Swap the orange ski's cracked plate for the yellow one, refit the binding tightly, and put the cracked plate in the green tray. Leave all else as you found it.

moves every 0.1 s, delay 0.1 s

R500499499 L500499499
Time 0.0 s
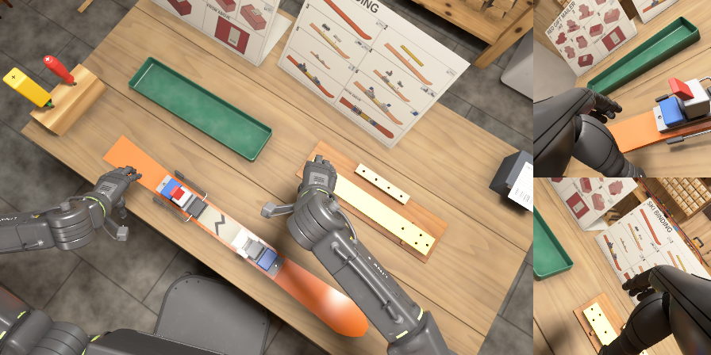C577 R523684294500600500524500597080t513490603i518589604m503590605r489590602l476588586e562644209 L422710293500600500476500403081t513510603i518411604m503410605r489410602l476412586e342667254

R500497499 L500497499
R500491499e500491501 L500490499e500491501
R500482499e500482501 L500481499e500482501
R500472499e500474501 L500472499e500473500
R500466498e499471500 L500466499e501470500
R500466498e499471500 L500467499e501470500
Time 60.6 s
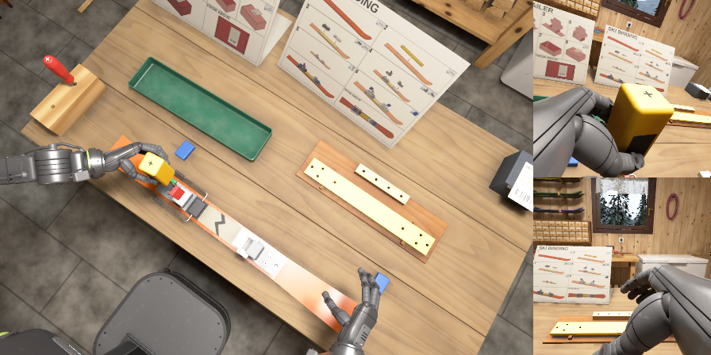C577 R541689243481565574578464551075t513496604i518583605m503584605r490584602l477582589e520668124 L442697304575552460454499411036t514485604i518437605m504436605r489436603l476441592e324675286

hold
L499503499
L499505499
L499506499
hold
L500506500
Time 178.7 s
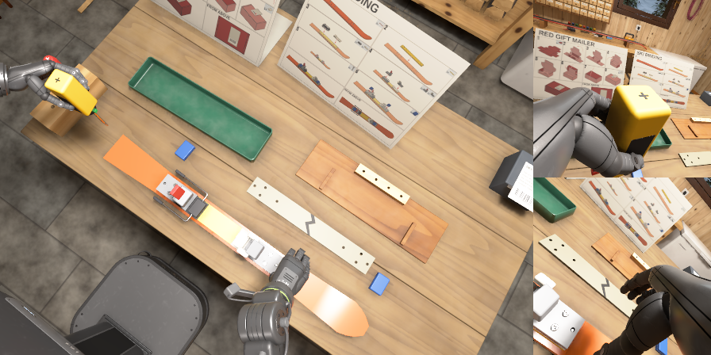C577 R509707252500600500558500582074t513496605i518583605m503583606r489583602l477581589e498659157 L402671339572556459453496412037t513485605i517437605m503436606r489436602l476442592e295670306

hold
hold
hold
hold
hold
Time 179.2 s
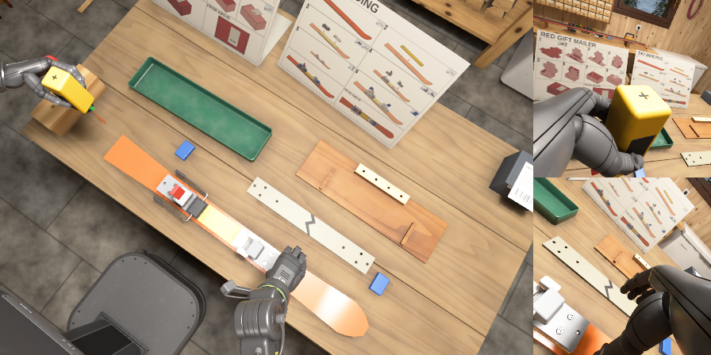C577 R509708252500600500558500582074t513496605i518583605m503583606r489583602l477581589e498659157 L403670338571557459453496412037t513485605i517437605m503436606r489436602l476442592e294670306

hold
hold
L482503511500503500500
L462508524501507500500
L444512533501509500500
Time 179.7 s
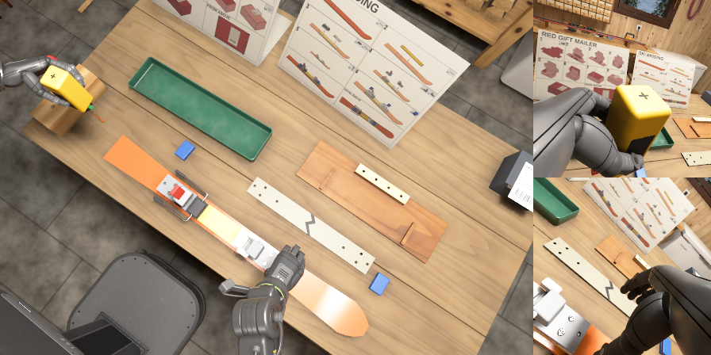C577 R509708252500600500558500582074t513496605i518583605m503583606r489583602l477581589e497659157 L402671339571557458452496412037t513485605i517437605m503436606r489436602l476442592e294670306

L437512533501510500500
L435512529501510501500
L434511524501510501500
L435511519501509501500
L438511515501508500500
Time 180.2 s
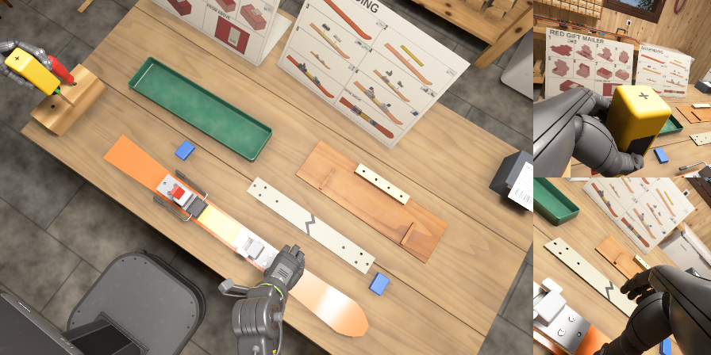C577 R509708253500600500558500582074t513496605i518583605m503583606r489583602l477581589e497659157 L375677353564557449440496420037t513485605i517437605m503436606r489436602l476442592e286670299

L450517510500506500500
L465523506500505501500
L481520502
hold
L497503499l500501500
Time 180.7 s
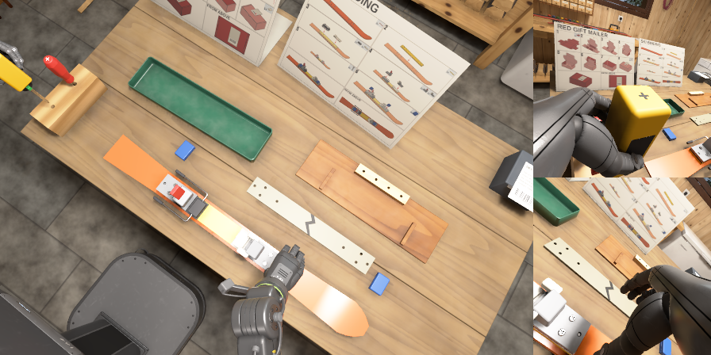C577 R509708253500600500558500582074t513496605i518583605m503583606r489583602l477581589e498659157 L358684357560558445434496425037t513485605i517437605m503436606r489436602l476442592e284669297

L499499499500500500500
hold
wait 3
L500498498
L501498498
hold
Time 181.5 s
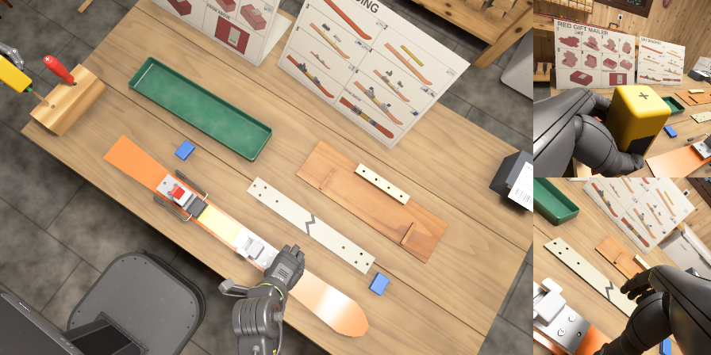C577 R509708253500600500558500582074t513496605i518583605m503583606r489583602l477581589e498659157 L358685357560558445434496425037t513485605i517437605m503436606r489436602l476442592e284669297

hold
L500498498
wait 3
L500503499501500497500
L500507499501501495500
L500510499
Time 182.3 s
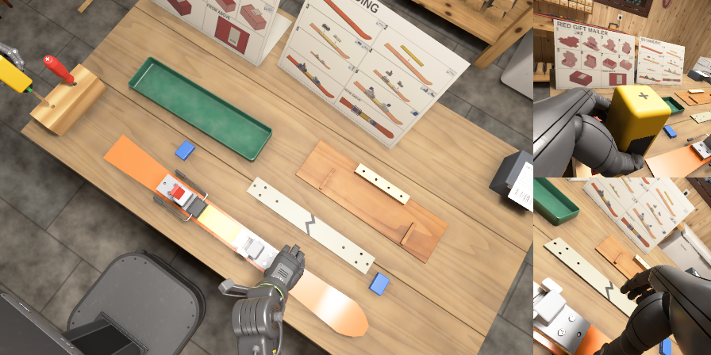C577 R509708253500600500558500582074t513496605i518583605m503583606r489583602l477581589e498659157 L358685357561557445434497425037t513485605i517437605m503436606r489436602l476442592e284670297

L499511498
L499511498
L500513498
L500519499
L500527499
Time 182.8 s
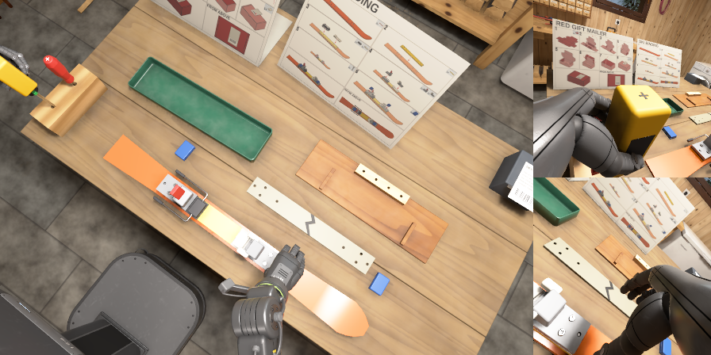C577 R509708252500600500558500582074t513496605i518583605m503583606r489583602l477581589e497659157 L358689357563555445434500425036t514485605i518437605m503436605r489436602l476443592e284670297

L500537499t498469490i499517496l500499500
L500543500t498465488i499518496m500510498
L499540501499500501500t497461485i499520495m500511497r500504499
L499532501t496461484i498521494m500512497r500504500l501500500
L499521500t495464485r500503500
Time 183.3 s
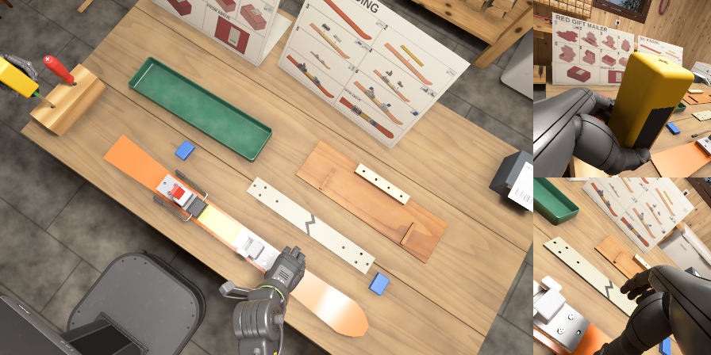C577 R509708252500600500558500582074t513496605i518583605m503583606r489583602l477581589e498659158 L359699356563555445434501425034t523482604i520434605m504438605r490440601l476442592e284672297

Lt493467487i497524495r500503500
L499514499
Lt491468487i497526495r500503500l500501500
hold
Lt490470489i496525495m500509498r500502500
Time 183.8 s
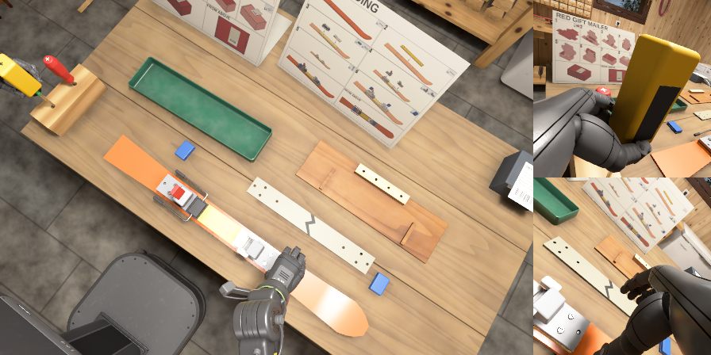C577 R509708252500600500558500582074t513496605i518583605m503583606r489583602l477581589e498659158 L359701356563555446434502425031t527479603i519433606m504438605r490444601l477443592e284672297

Lt490473490i499518495r500502500l500499500
Lt489477493i499516497m499507499r500501500
L499508499t489480494i499514497r500499500
Lt488482495i499513497m499506499r500498501
Lt488483496i499513498m500506499l500501500
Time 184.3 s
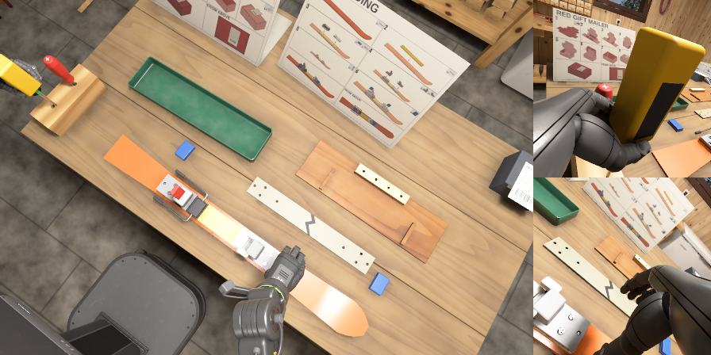C577 R509708252500600500558500582074t513496605i518583605m503583606r489583602l477581589e498659158 L359702356563555445434502425030t527479603i518436605m503437605r490446601l477442592e284672297

Lt498488497m501505499r500501500
Lt500491498i500509499m500503500
Lt501492498i500508499l500501500
Lt499494499i500506499m500501500
Lt498497499i499505499m500499500
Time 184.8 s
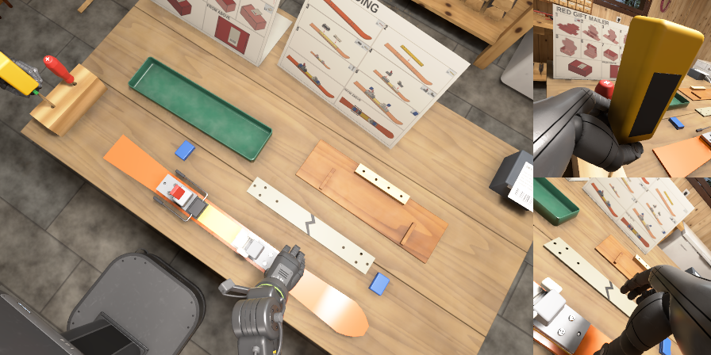C577 R509708252500600500558500582074t513496605i518583605m503583606r489583602l477581589e498659158 L358704357563555445434500425022t520475604i518439605m503442605r490446602l477443592e284672297

Lt496499500i499504500
Lt496500500i499503500r500499500
Lt496500500i500502500
Li500502499m500501500
Lt497500500
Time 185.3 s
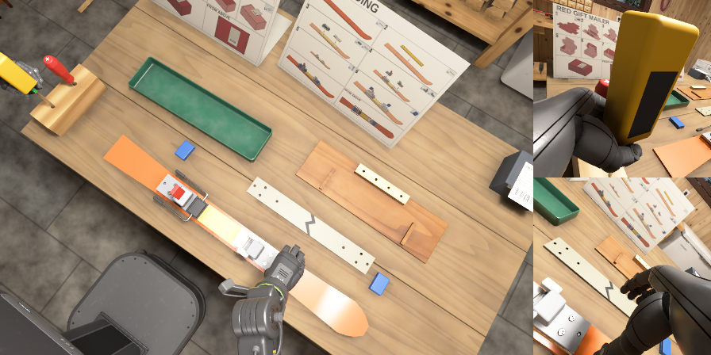C577 R509708253500600500558500582074t513496605i518583605m503583606r489583602l477581589e498659157 L358704357563555445434500425023t516476604i517441605m503441605r490445602l477443592e284672297

Lt498501500i501500500r500499500
hold
hold
hold
Lt499501500r500499500
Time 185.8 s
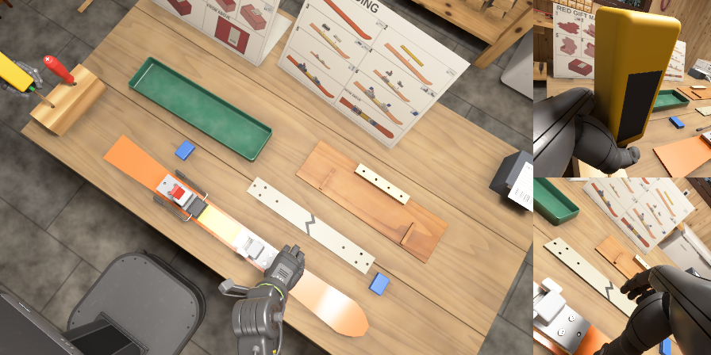C577 R509708253500600500558500582074t513496605i518583605m503583606r489583602l477581589e498659157 L358704357563555445434500425023t513478604i518441605m503442605r490444602l477443592e284672297

Lt500499500i500501500
Lt500492498i500504499m500502500l500501500
Lt501484495i499508498m500504499r500501500
Lt502479493i499511497m501505499r500502500l500502499
Lt502483494i499510497
Li500510498m500503499r500502500
Lr500502500
Lt501485495
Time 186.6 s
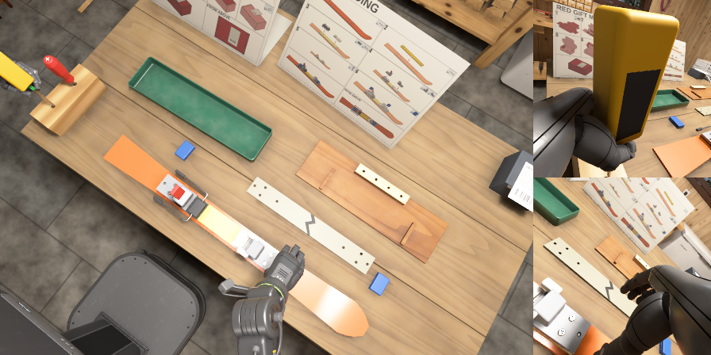C577 R509708253500600500558500582074t513496605i518583605m503583606r489583602l477581589e498659157 L358704357562555445434500425011t513470602i517446604m504447604r490446602l477446591e284672297

Lr500502500
hold
hold
L500498499r500502500
L499496498501500501500
L498496497502500502500
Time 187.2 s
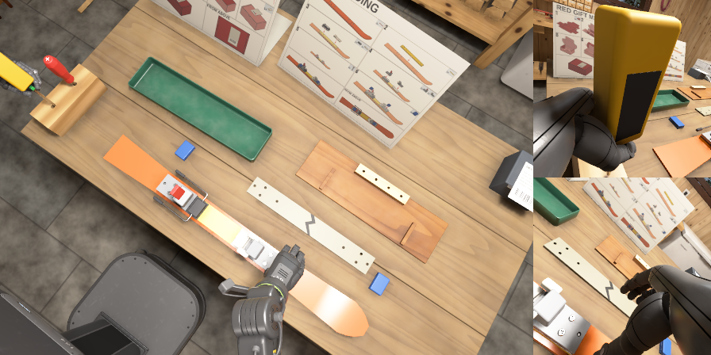C577 R509708253500600500558500582074t513496605i518583605m503583606r489583602l477581589e498659157 L358704357563555445434500425011t513470602i517445604m503447603r490448602l477446591e284672297

L498496497503500503500
L499498496503500504500
L500499496503500504500
L500499496
L499499497502500502500
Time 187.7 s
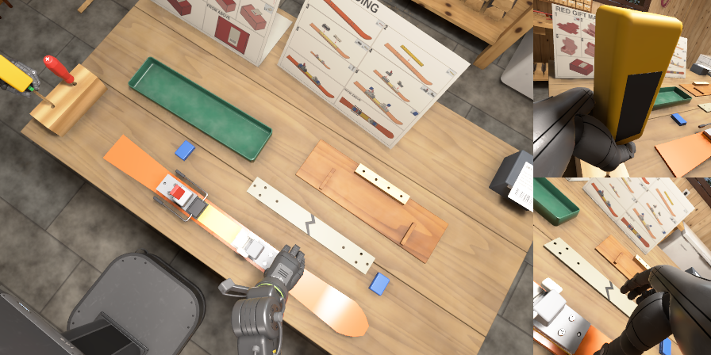C577 R509708253500600500558500582074t513496605i518583605m503583606r489583602l477581589e498659157 L358704356560559446434500425011t512470602i517445604m503447603r489448602l477446591e283671296

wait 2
L500498499
hold
L501499499
L501500498499500502500
L502501498499500503500
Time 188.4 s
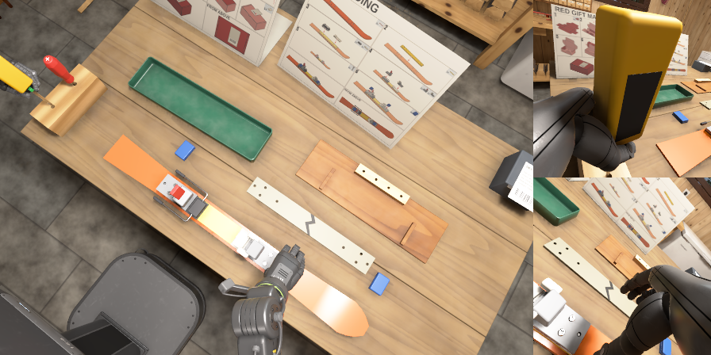C577 R509708253500600500558500582074t513496605i518583605m503583606r489583602l477581589e498659157 L358704356559561447434500425011t512470602i517445604m503447603r489448602l477446591e283671296

L502502497500500503500
L502504497501500503500
L502505497502500503500
L503507496503500504500
L503508496503500504500
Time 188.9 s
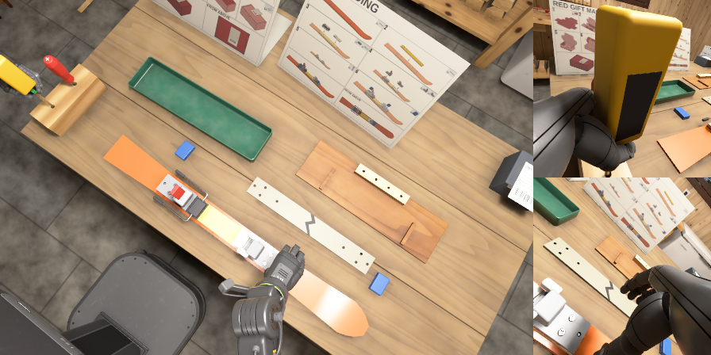C577 R509708253500600500558500582074t513496605i518583605m503583606r489583602l477581589e498659157 L359706355557563447434497425011t512470602i517445604m503447603r489448602l477446591e283671296

L503508496
Lt502486495m500502499r500501499
L501501498501500501500
L500499499
Lr500503499
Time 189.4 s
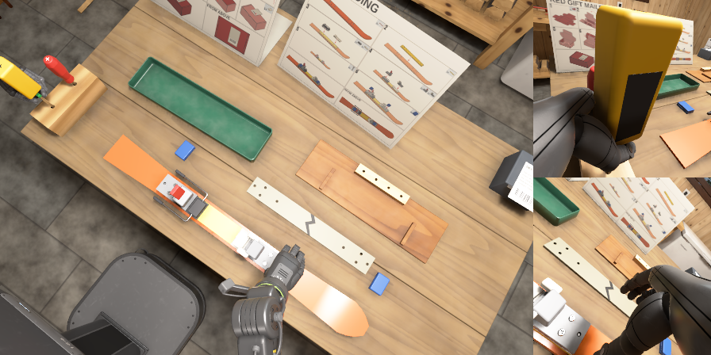C577 R509708253500600500558500582074t513496605i518583605m503583606r489583602l477581589e498659157 L360709354555566449434496425011t512470602i517445604m503447603r489448602l477446591e283671296

hold
L500500499
L499505499500501500500
L499512499500503500500
L499518499
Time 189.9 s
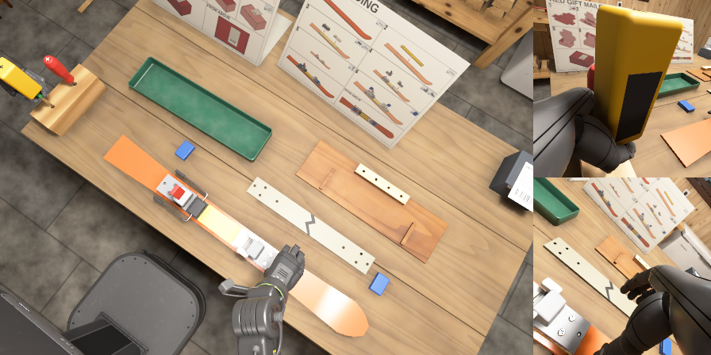C577 R509708253500600500558500582074t513496605i518583605m503583606r489583602l477581589e498659157 L360710354554566449434496425011t512470602i517446604m503447603r489449601l477446591e283671296

L499520499
L500519499
L499517498
L499513499
L499510499
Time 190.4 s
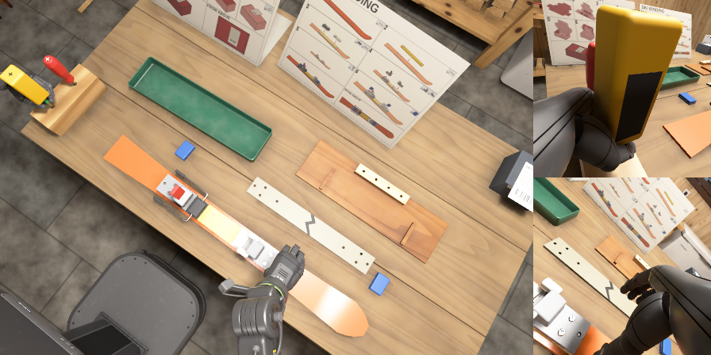C577 R509708253500600500558500582074t513496605i518583605m503583606r489583602l477581589e498659157 L359718354553566447432496427011t512470602i517446604m503447603r489449601l477446591e285674297

L500505499
hold
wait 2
Rt500502500i500498500m500498500r500498500l499501500 L500499499t502490497i500507498r500501499
Rt500506501i500497501m500499500 Lt501497499i500502500m500501500r500501500
Rt500501500i500499500m500499500 Lt500501500i500499500m500499500r500499500
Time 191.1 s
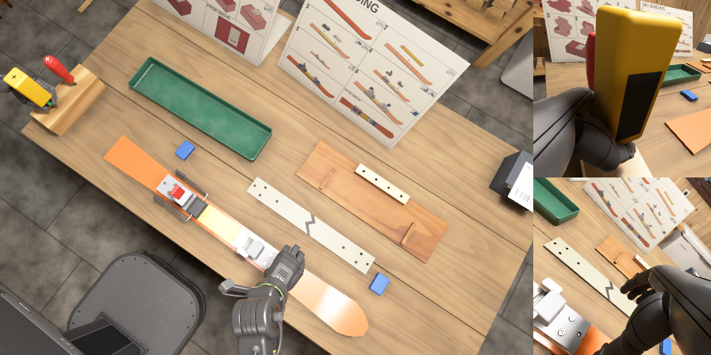C577 R509708253500600500558500582072t513497605i518581605m503582605r489582602l477581589e498659157 L360720354553566447432496427012t512471602i517446604m503447603r489449601l477446591e285675297

Rt500506501i500497501m500499500 Lt500501500i500499500m500498500r500498500l500498500
Rt500513501i500493501m500496500 Lt500501500i500498500m500497500r500497500l500497500
Rt500501500i499500500m500499500 Lt500501500i500498500m500497500r500497500l500496500
Rt500505500i500498500m500498500 Lt500507500i500494500m500494500r500493500l500492500
Rt500491499i500505499m500502500 Lt500516501i500486500m500488501r500488501l500489501
